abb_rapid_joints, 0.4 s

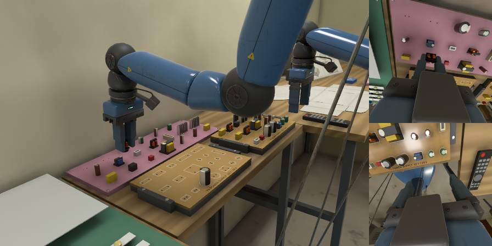R joints 13 -32 137 0 -105 -13, 231 -250 93, 0 0 -100, 0 -100 0, 94. L joints 4 10 94 0 -99 -4, 519 246 67, 9 0 -100, 0 -100 0, 25. Torso joints 744. Camera -67 723 382, 59 -74 -34, -79 -61 -4
T_ROB_R: MoveAbsJ [12.9,-32.2,137.3,0.0,-105.1,-13.0], vmax, fine, tool0;
T_ROB_R: g_MoveTo 94.0;
T_ROB_L: MoveAbsJ [4.1,10.4,94.2,0.3,-99.1,-4.0], vmax, fine, tool0;
T_ROB_L: g_MoveTo 24.6;
Set_torso [744.1];

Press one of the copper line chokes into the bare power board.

T_ROB_R: MoveAbsJ [12.9,-32.1,137.3,0.0,-105.2,-12.9], vmax, fine, tool0;
T_ROB_L: MoveAbsJ [4.1,-5.2,110.8,0.3,-100.5,-4.0], vmax, fine, tool0;
T_ROB_L: g_MoveTo 15.0;
